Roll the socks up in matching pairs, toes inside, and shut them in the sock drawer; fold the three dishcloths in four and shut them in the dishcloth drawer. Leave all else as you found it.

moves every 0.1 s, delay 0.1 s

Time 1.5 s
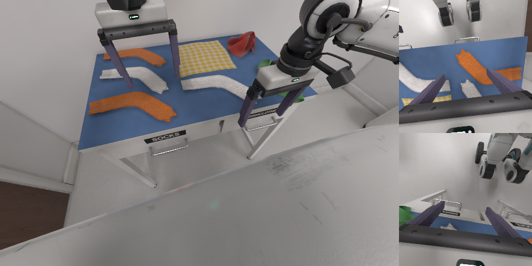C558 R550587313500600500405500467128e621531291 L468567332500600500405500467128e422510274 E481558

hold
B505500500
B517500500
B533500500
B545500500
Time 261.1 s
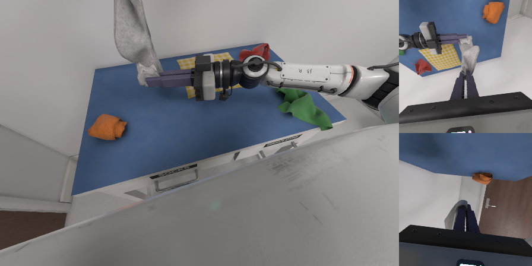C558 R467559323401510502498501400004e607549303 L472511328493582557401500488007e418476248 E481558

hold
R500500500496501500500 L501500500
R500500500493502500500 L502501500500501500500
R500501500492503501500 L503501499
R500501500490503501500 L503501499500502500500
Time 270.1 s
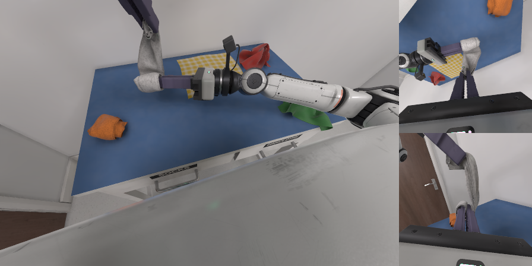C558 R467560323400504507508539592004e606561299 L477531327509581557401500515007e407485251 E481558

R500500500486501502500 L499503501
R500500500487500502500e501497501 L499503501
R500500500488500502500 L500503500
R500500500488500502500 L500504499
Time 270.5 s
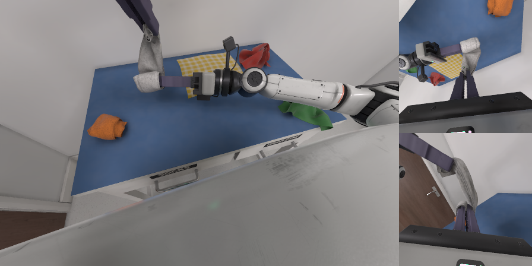C558 R467559323400503507507558581004e607559300 L477532328509581557401500515007e407486251 E481558

R500500500488500502500 L499504500
R500500500489501502500 L499503500
R500500500490501501500 L499502500
R500500500490500501500 L499502500
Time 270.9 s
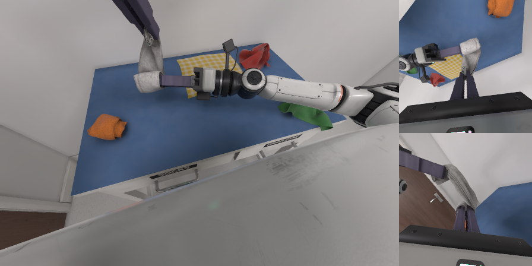C558 R467559323400501507506570571004e607560299 L477534328509581557401500515007e406487251 E481558

R500500500491500501500 L499503500
R500500500492500501500 L500503500
R500500500492500502500 L500502500
R500500500493500501500 L500502500e500498499
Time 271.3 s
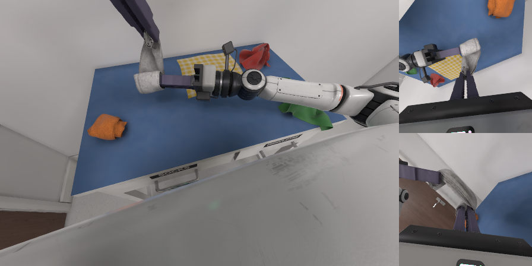C558 R467559323400501508505581559004e607559299 L476535328509581557401500515007e406487251 E481558

Le500498498
R500500500499500500500
hold
hold
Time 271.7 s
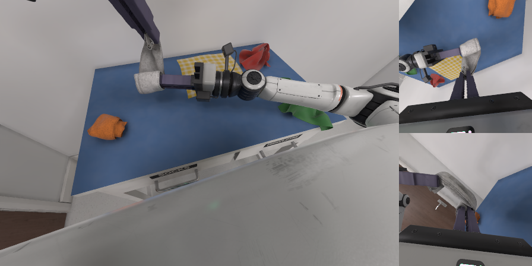C558 R467559323400500508504584554004e607560299 L476536328509581557401500515007e406487251 E481558

L499500495
L497501491499500500500
L497502488
L497503487499500500500
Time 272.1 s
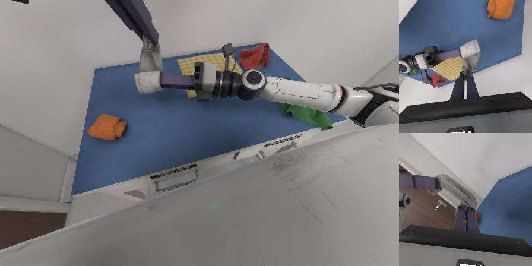C558 R467559323400500507504584554004e607560299 L475536326509582557401500515007e405487250 E481558

L497504486
L496505485499500500500
L496507485499499500500
L496508485498499500500
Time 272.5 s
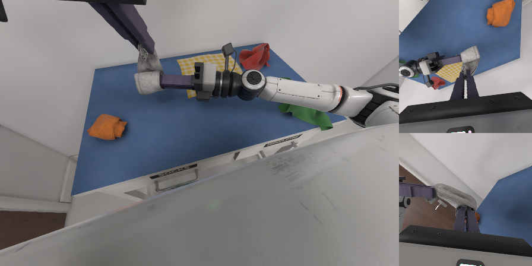C558 R467559323400500507504584554004e607560299 L474537319508582556401500515007e402487247 E481558

L496510486
L496511487499500500500
L496513488499499500500e496499495
L496514490498499501500
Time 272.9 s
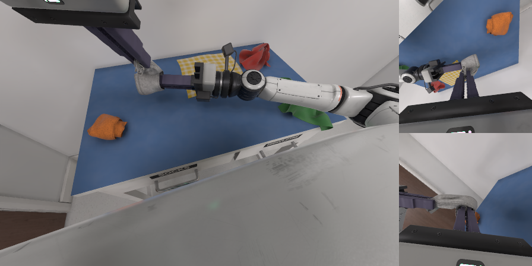C558 R467559323400500507504584554004e607560299 L472542313508583555401500514007e399487244 E481558

L496514492
R500500500 L496515494498499500500
L497515496
L497515498
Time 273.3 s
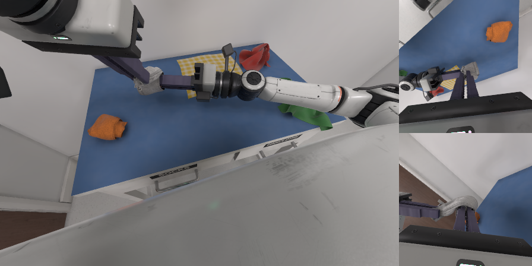C558 R467560323400500507504584554004e607560299 L470548309506584553401500512007e397488244 E481558

L496514500499499500500
L497512501
L498511503499500501500
L497511503498499501500
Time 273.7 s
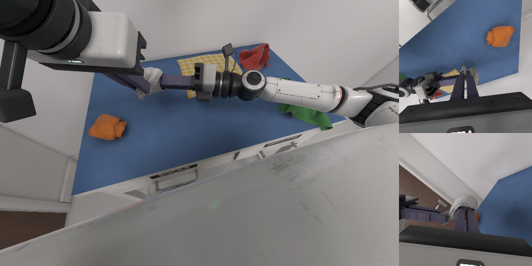C558 R467560323400500507504584554004e607560299 L469554309506585552401500510007e396491245 E481558

L497509504
L498507504
L498506504499500500500
L498506503
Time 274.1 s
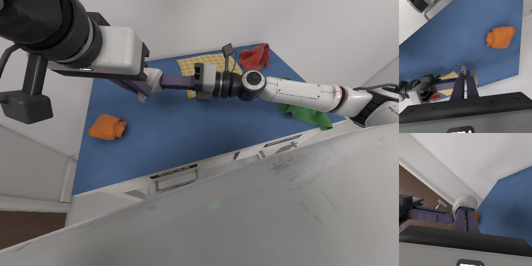C558 R467560323400500508504584554004e607560299 L468558311505586551400500509007e396492247 E481558

L498505503499499500500
L498504503
hold
hold
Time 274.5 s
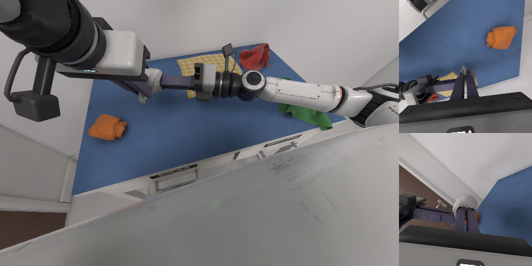C558 R467560323400501508505584554004e607560299 L467560312504586550400500508007e396493248 E481558

hold
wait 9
L499503501500500500511
L499504501500500500529
Le503497500
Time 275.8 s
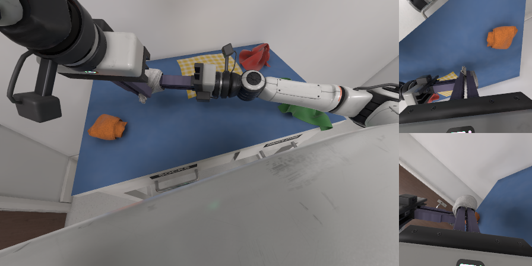C558 R467560323400501508505584554004e607560299 L467561313505586551400501509007e396494248 E481558

L499503500499499501540
L501501500500500500529
L500500498500500500529
L499500497
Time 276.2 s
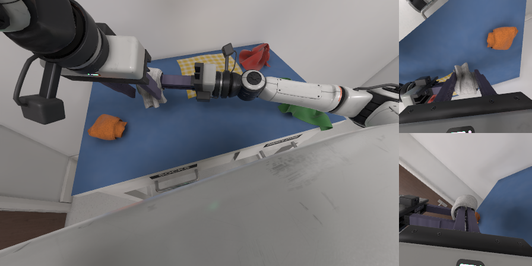C558 R467559323400500507504584554004e607560299 L467562312504586550400500508067e396494248 E481558

L500499496500500500505
L498496493500502501500
L496491490499503501504
L494486489499505501500
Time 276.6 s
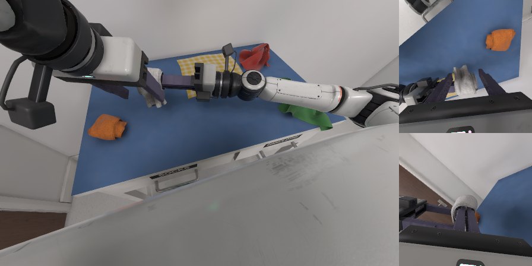C558 R467560323400500507504584554004e607560299 L466561310504587550401499510085e396493247 E481558

L493483488498507502505
L492483489498508502500
L493485492498509503503
L494488496497509503500
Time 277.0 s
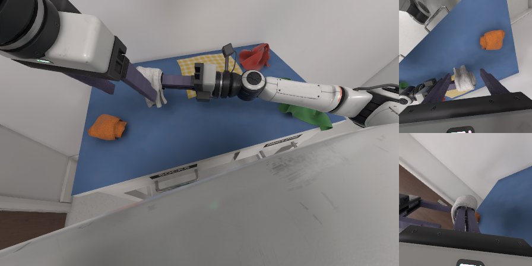C558 R467560323400500507504584554004e607560299 L464554305507588547402497519090e391493241 E481558

L495491500497509503503e498500496
L495492503497511503500e498501497
L494492504497512504500
L494493505497513504500
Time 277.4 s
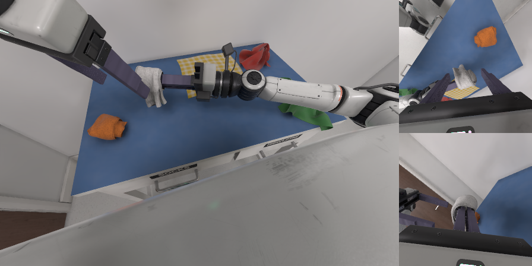C558 R467559323400500508504584554004e607560299 L461548305510590542407494537096e390493238 E481558

L494494507497514504505
L494494508496515504500
L494494508496515505503
L494495508497515505500
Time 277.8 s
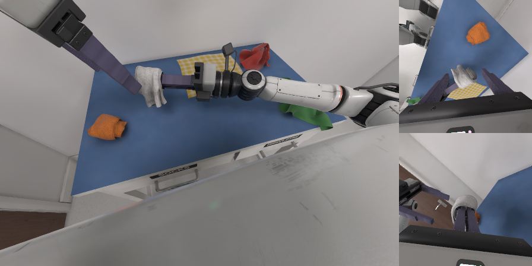C558 R467559323400500508504584554004e607560299 L458546308513593534418491557104e390495241 E481558

L495496509497516505503
L495496509496516505500
L496497508496515505503
L497498507497514504500e508498509
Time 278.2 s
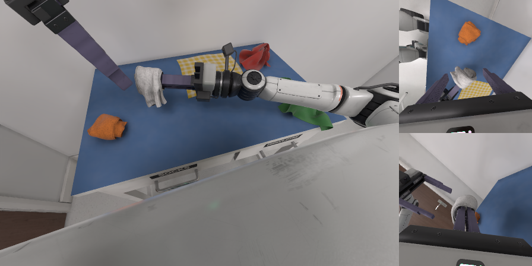C558 R467559323400500508504584554004e607560299 L456544312513596525436489576110e392497245 E481558

L497499506497514504500
L498500506497514504500
L500501506497514504503
L503502507496515505500
